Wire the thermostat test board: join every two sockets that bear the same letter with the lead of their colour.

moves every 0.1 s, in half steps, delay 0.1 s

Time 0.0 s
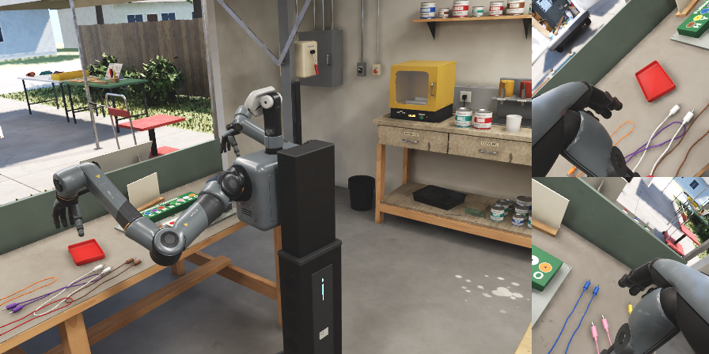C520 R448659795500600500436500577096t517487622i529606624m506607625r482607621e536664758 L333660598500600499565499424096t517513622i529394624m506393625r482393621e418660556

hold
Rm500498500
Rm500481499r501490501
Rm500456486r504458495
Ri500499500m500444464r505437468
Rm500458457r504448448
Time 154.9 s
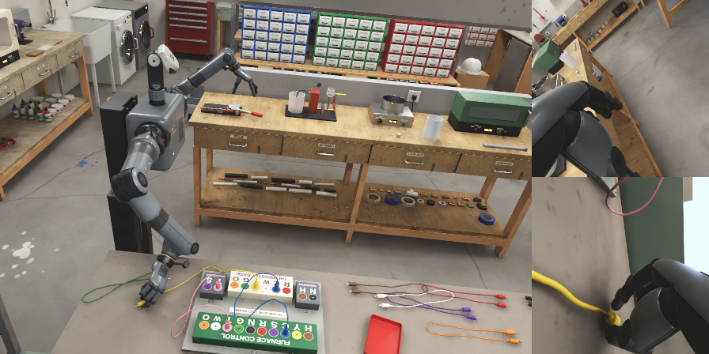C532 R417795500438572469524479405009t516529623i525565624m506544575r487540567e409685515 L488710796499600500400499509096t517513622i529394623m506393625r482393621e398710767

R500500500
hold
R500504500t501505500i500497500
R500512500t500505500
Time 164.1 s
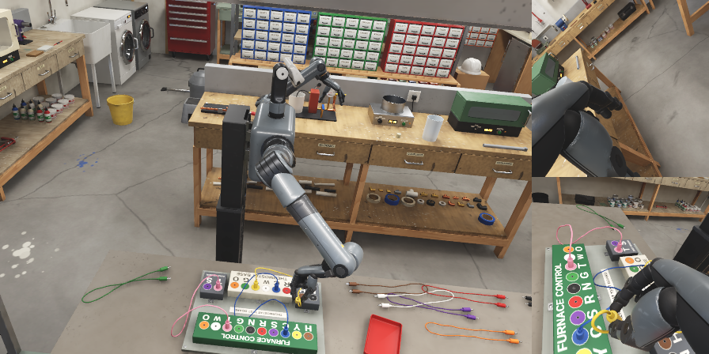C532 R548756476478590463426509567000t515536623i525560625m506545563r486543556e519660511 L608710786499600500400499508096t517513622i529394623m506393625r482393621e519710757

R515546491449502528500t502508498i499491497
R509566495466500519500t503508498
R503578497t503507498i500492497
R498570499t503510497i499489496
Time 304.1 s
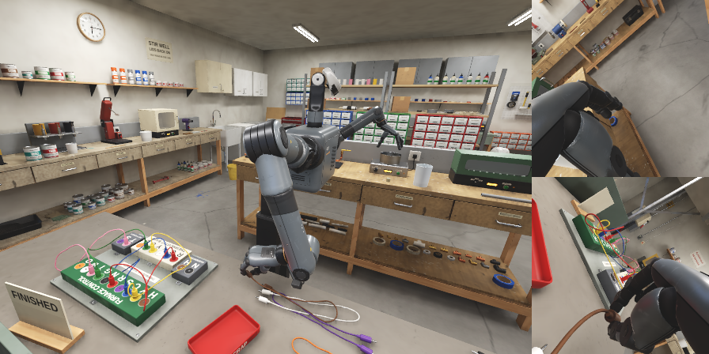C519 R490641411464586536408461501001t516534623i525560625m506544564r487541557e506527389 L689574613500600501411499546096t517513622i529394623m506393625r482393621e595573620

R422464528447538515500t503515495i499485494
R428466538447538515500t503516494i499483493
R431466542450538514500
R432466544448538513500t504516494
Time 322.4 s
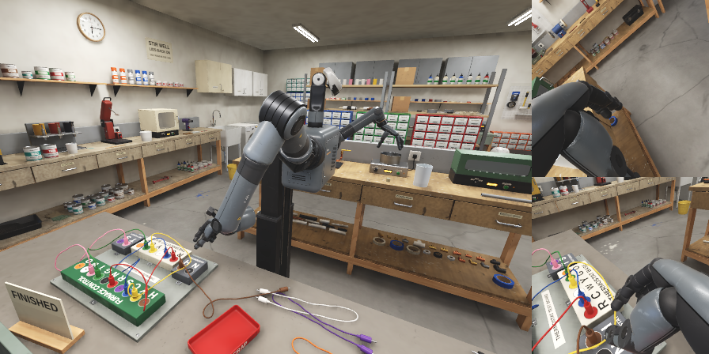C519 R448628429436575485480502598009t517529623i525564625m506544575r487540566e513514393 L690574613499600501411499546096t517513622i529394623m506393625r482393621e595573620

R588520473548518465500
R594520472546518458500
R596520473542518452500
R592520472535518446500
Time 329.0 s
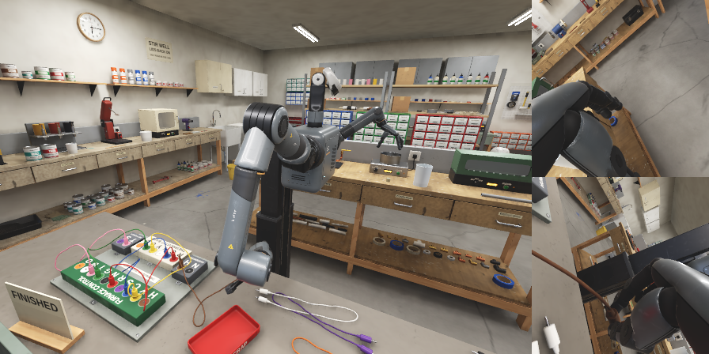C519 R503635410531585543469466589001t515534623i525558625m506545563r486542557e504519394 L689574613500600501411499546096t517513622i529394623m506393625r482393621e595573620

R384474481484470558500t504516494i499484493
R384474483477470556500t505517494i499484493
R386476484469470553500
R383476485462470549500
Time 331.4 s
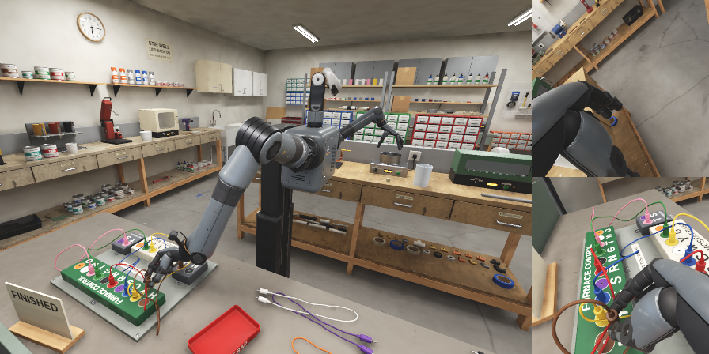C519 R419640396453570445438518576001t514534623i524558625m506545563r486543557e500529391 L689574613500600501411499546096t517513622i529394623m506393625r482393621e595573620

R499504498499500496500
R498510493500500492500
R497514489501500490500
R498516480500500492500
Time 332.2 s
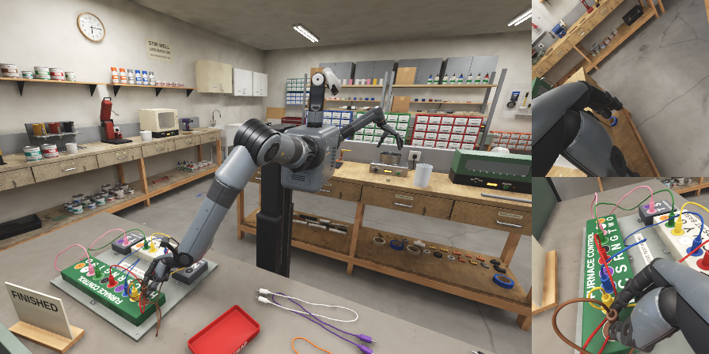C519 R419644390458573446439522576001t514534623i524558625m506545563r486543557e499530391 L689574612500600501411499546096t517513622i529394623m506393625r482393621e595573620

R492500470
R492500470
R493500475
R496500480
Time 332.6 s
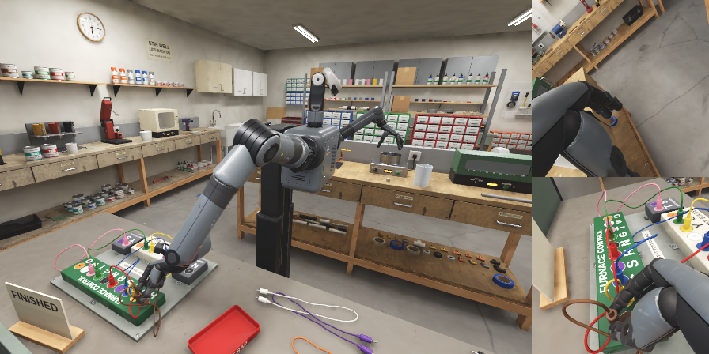C519 R417644384458573446439522576001t514534623i524558625m506545563r486543557e499531391 L689574613500600501411499546096t517513622i529394623m506393625r482393621e595573620

R496500484
R497500489
hold
hold
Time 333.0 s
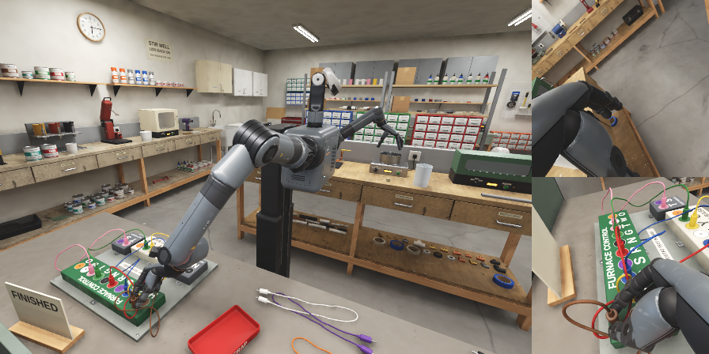C519 R416644380458573446439522576001t514534623i524558625m506545563r486543557e498531391 L689574613500600501411499546096t517513622i529394623m506393625r482393621e595573620

R503500511
R508498523
R512494537
R513494546
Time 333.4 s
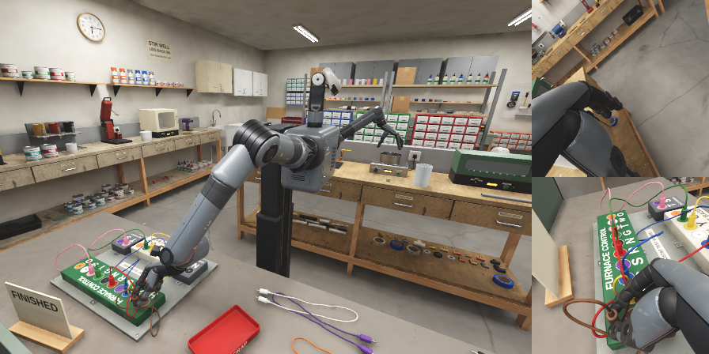C519 R417644383459573446439522576001t514534623i524558625m506545563r486543557e499531391 L689574612500600501411499546096t517513622i529394623m506393625r482393621e595573620

R510492549
R504490549
R501492538
R499494523
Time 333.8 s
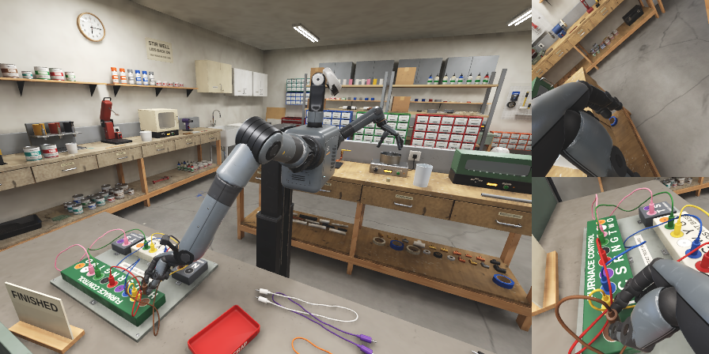C519 R419642393459573446439522576001t514534623i524558625m506545563r486543557e500529391 L689574613500600501411499546096t517513622i529394623m506393625r482393621e595573620

R499496510
hold
hold
hold
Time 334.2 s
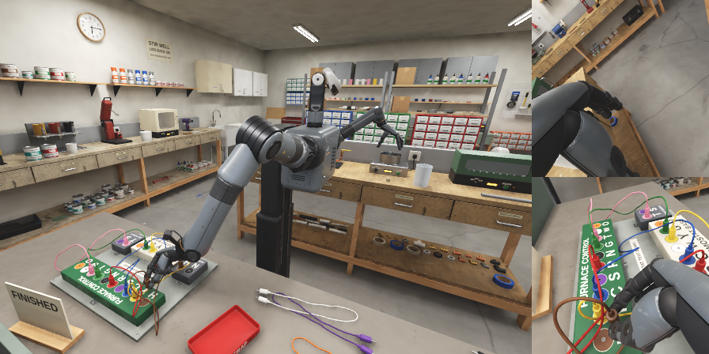C519 R419641396459573446439522576001t514534623i524558625m506545563r486543557e500529391 L689574612500600501411499546096t517513622i529394623m506393625r482393621e595573620

R499502498
R497504495
R499504491
R499504489
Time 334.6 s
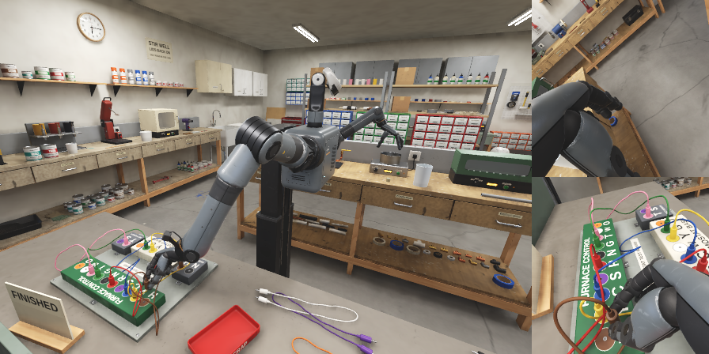C519 R419641395459573446439522576001t514534623i524558625m506545563r486543557e500529391 L689574613500600501411499546096t517513622i529394623m506393625r482393621e595573620

R499504489501500498500
R499504491
R499504491
R499504491502500501500
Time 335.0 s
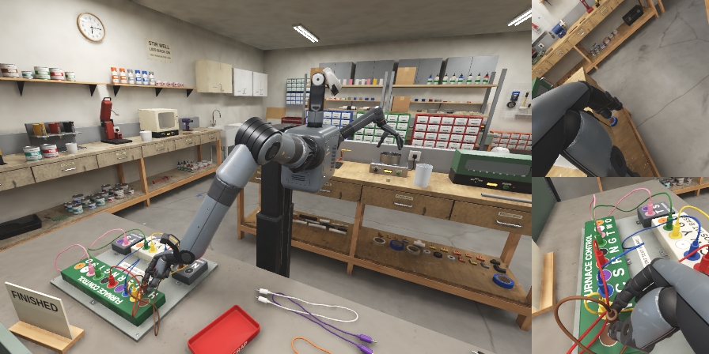C519 R419642393459574446439522576001t514534623i524558625m506545563r486543557e500529391 L689574612500600501411499546096t517513622i529394623m506393625r482393621e595573620

R497504489
R497504489501500498500
R499504489501500498500
R499502489
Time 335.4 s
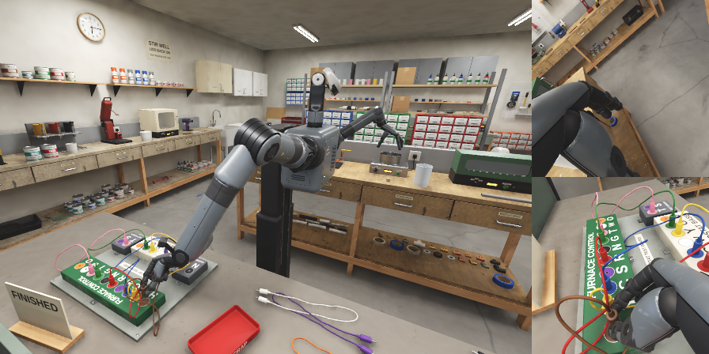C519 R418643391459574447439522577001t514534623i524558625m506545563r486543557e499530391 L689574612500600501411499546096t517513622i529394623m506393625r482393621e595573620

R500504492
R499506496
R498508499
R500508500
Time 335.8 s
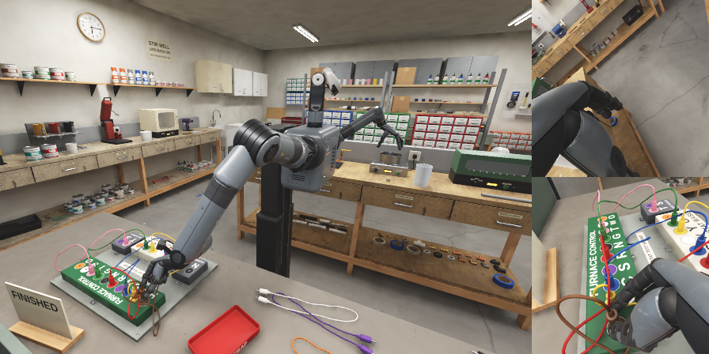C519 R418644389459574447439522577001t514534623i524558625m506545563r486543557e499531391 L689574613500600501411499546096t517513622i529394623m506393625r482393621e595573620

R500508500
R500506500
R500506500
R500506500
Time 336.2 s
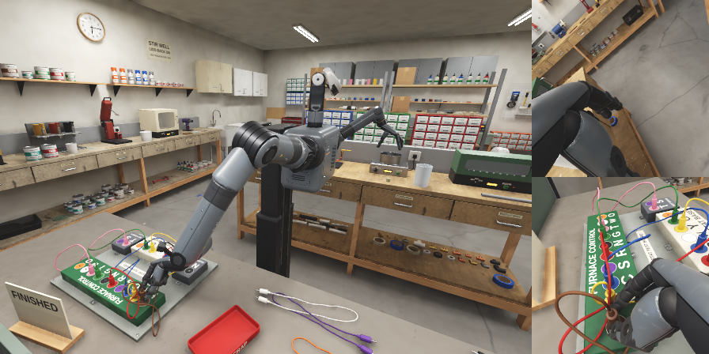C519 R418646389460574447439522576001t515534623i524558625m506545563r486543557e498532391 L689574613500600501411499546096t517513622i529394623m506393625r482393621e595573620

R500508500
R500500500t503512497i499488496
Rt503513496i499487495
hold
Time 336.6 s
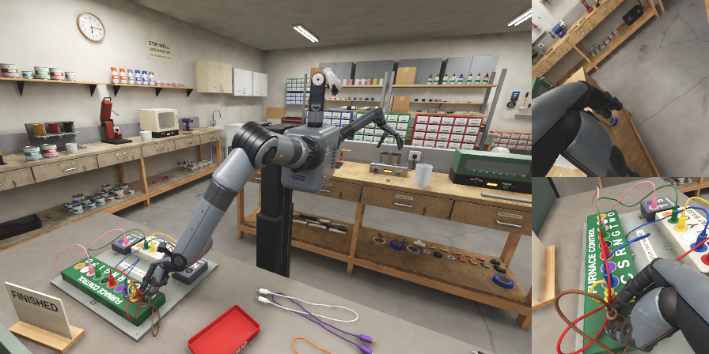C519 R418646390460574447439522576001t515534623i524558625m506545563r486543557e498532391 L689574613500600501411499546096t517513622i529394623m506393625r482393621e595573620

Ri499486495
hold
hold
Rt503510497i499490496
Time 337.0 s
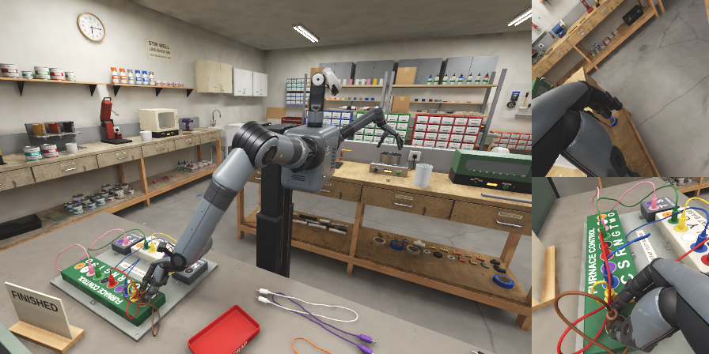C519 R418646390460574447439522576001t514534623i524558625m506545563r486543557e498532391 L689574613500600501411499546096t517513622i529394623m506393625r482393621e595573620

R498502499t503509498
R500504500
R500506500t503511497i499489496
R500508500t503513496i499488495
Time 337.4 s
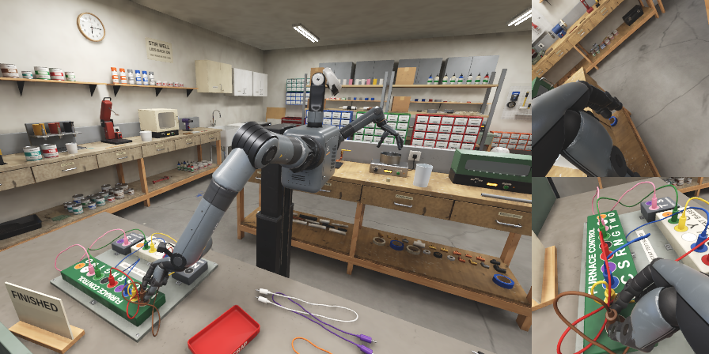C519 R418646390459574447439522576001t515533624i524557625m506545563r486543557e498532391 L689574613500600501411499546096t517513622i529394623m506393625r482393621e595573620

R499510498t503515496i499486495
R499510498502500499500t504517495i499484494
R499510498t504518494i499483493
R498510499t504520493i498481492
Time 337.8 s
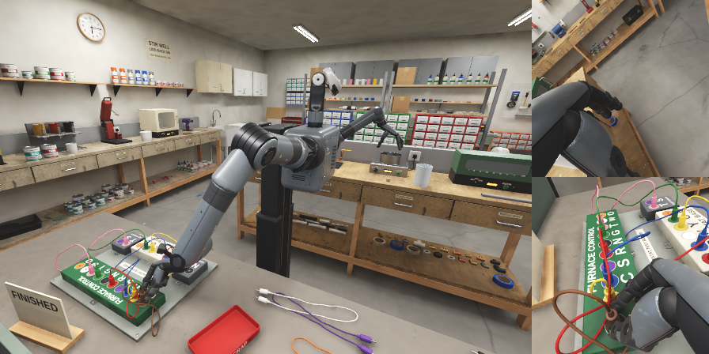C519 R418647389459575447439521577001t515534624i524557625m506545563r486543557e497533391 L689574613500600501411499546096t517513622i529394623m506393625r482393621e595573620

R500510500
R500510500
hold
R499510498
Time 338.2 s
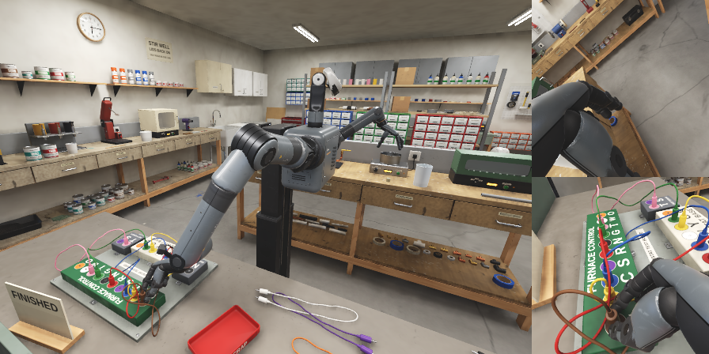C519 R418648390459575447439521577000t514534623i524557625m506545563r486543557e497533391 L690574613499600501411499546096t517513622i529394623m506393625r482393621e595573620

R498502499
hold
R498504499500500500500
hold
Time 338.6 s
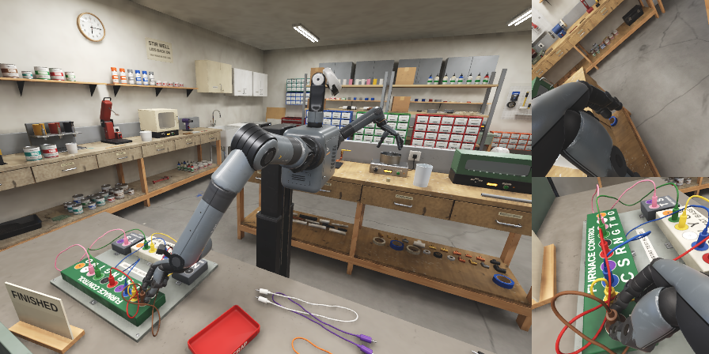C519 R418647389460575447439521577000t514534623i524557625m506545563r486543557e497533391 L689574613500600501411499546096t517513622i529394623m506393625r482393621e595573620

hold
hold
R500502500t505518494i499483492m500500501
Rt504510497i499491496m500499505r500499504
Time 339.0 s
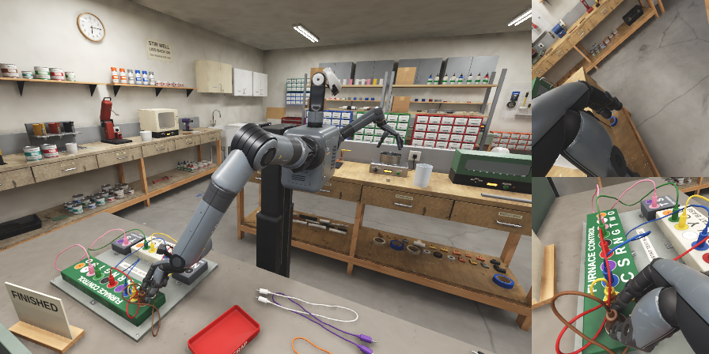C519 R418647389460575447439521577000t514534623i524557625m506545563r486543557e497533391 L689574613500600501411499546096t517513622i529394623m506393625r482393621e595573620

Rt503500500i500502499m500498508r500500506
Rt503495500i501506500m500498509r500498509
Rt503495500i501506500m500500507
Rt502496500
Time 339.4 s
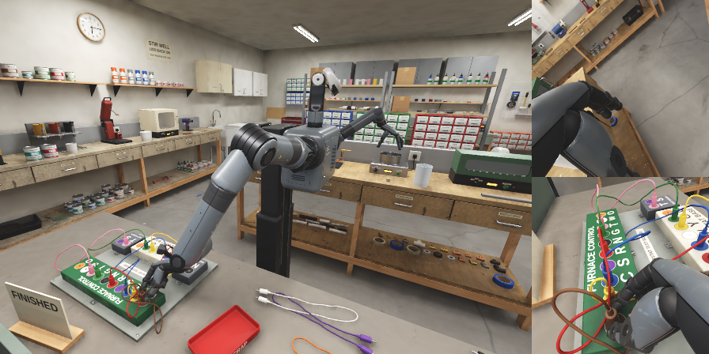C519 R418648390460575447439521577004t516531624i525561625m506543572r487541564e497533391 L689574613500600501411499546096t517513622i529394623m506393625r482393621e595573620

Ri500502500
Rt499500500i500499500r500500501
Rt499501500i500499500
hold
R500496500
R500488500501500502500
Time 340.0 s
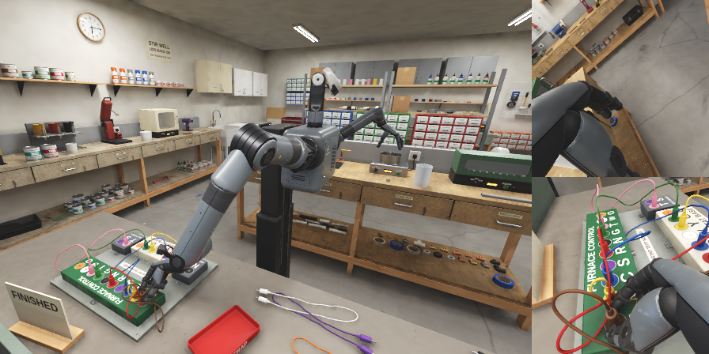C519 R418648389460575447439521577007t517529624i525563625m506544575r487540567e497533391 L689574612500600501411499546096t517513622i529394623m506393625r482393621e595573620

R500482500503500503500
R500480500503500503500
R499480498503500503500
R498482499503500503500
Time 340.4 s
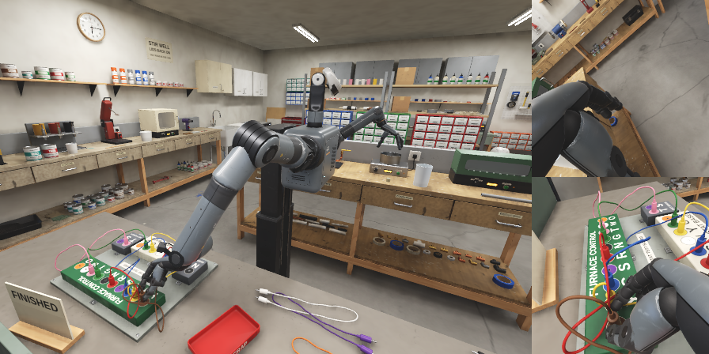C519 R418644389458575448439519577007t517530624i525563625m506544575r487540567e499531391 L689574612500600501411499546096t517513622i529394623m506393625r482393621e595573620

R500486500501500502500
R501492498501500502500
R501498498
hold
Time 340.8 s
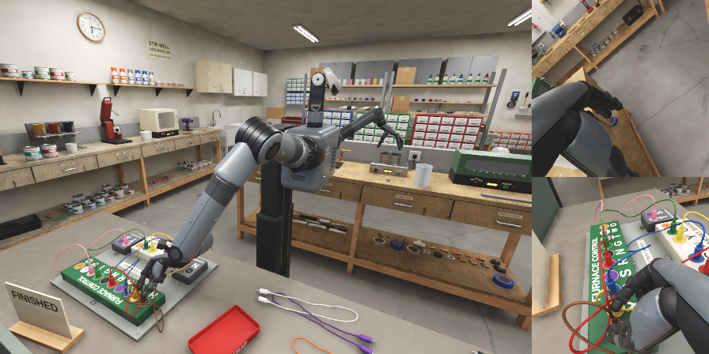C519 R418641389457575450439516577007t517530624i525563625m506544575r487540567e500529391 L689574613500600501411499546096t517513622i529394623m506393625r482393621e595573620

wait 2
Rt500502500i500498500
Rt500505500i499495500
R498502499
Rt500505500i499495500
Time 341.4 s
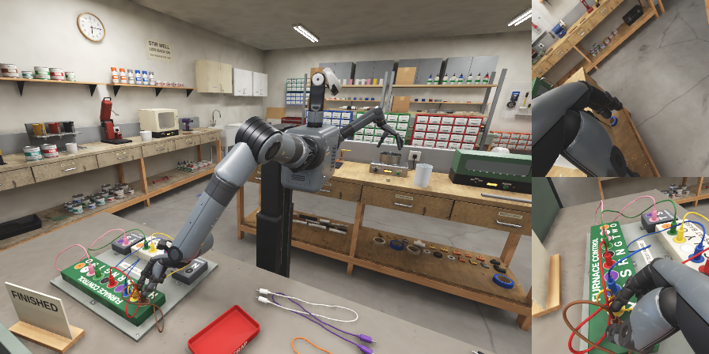C519 R418642389457575450439516577005t517532624i525561625m506544575r487540567e500529391 L689574613500600501411499546096t517513622i529394623m506393625r482393621e595573620

R498502499t500504500i499495500
Rt500504500i499495500
R500504500t500499500i499494500
R500508500t501502499i500497499
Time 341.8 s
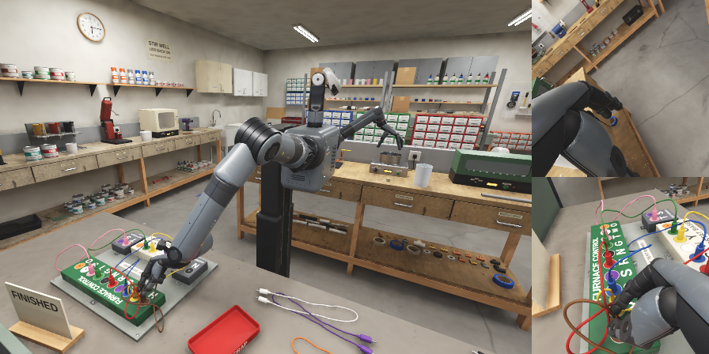C519 R417642389457575450439516577000t517536624i524556625m506544575r487540567e500530391 L689574613500600501411499546096t517513622i529394623m506393625r482393621e595573620

R500512500t501509498i499491497m500500499r500500498
R501514498t501515496i499486494m500500497r500500497
R501518498t501518495i499486494
R500522500t501520494i499486494m500500497r500500497
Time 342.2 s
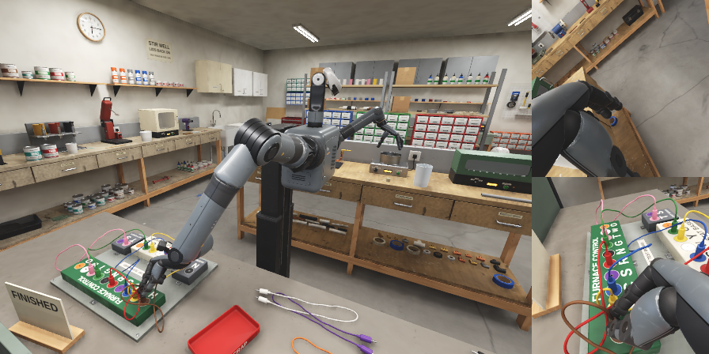C519 R417643389456574450438516577000t517534624i524551625m506544574r487541565e499530391 L689574613499600501411499546096t517513622i529394623m506393625r482393621e595573620

R500526500m500500497r500500497
R501530498m500500497
R499526498m500500497r500500497
R501532498
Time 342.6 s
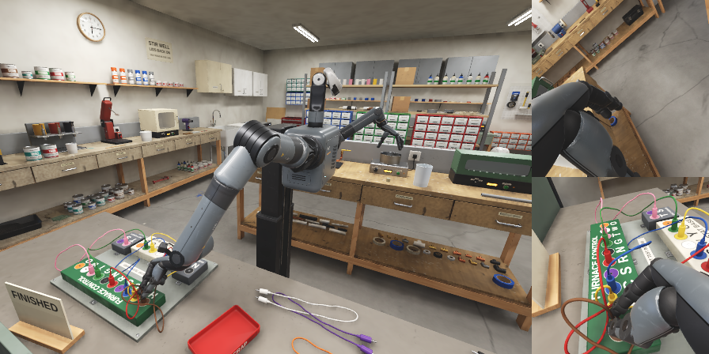C519 R417644389456574449438516577000t517536624i524552625m506544570r487541562e498532391 L690574613499600500411499546096t517513622i529394623m506393625r482393621e595573620

R499536498m500500497r500500497
R493506496501500498500
R497506497
Rm500500497r500501498
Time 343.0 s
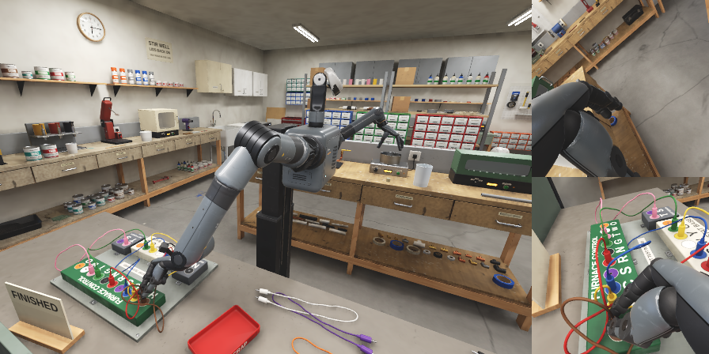C519 R418644389456573449438517577000t517536624i524553626m506544566r487541559e498532391 L690575613499600500411499546096t517513622i529394623m506393625r482393621e595573620

R498508499502500499500
hold
Rm500501499r500502499
R497504497500500500500
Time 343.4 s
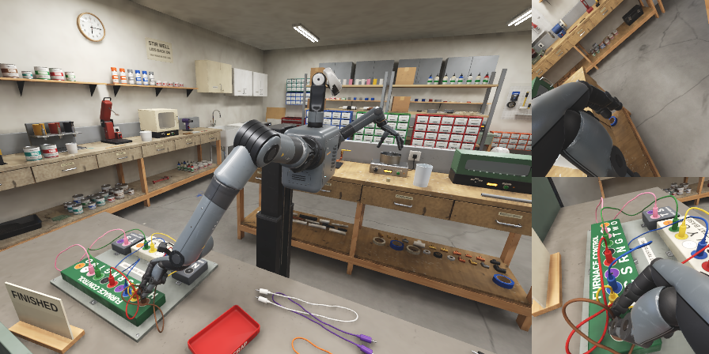C519 R417644389456574449438517577000t516537624i524552625m506544564r487542557e498531391 L690574613499600501411499546096t517513622i529394623m506393625r482393621e595573620

hold
R496504499
hold
hold
R498502499500500500500
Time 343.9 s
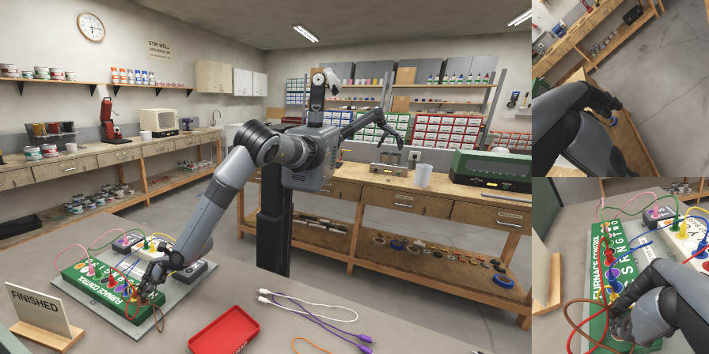C519 R417643389456574449438517577000t515537624i524552625m506545563r486543556e499531391 L690574613499600501411499546096t517513622i529394623m506393625r482393621e595573620

hold
R498502499
hold
R500500500500500500500
hold
